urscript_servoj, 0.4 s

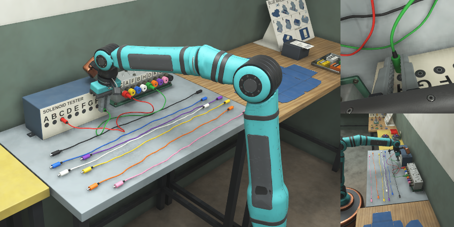R joints 1 8 94 -2 68 14, 773 -17 66, 16 -4 -99, 25 97 0, 12. Camera -126 1131 865, 41 -77 -49, -86 -50 6
servoj([0.0120, 0.1392, 1.6471, -0.0422, 1.1876, 0.2499])
rq_move(226)

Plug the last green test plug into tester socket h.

servoj([0.0136, 0.1538, 1.6295, -0.0419, 1.1908, 0.2474])
rq_move(254)
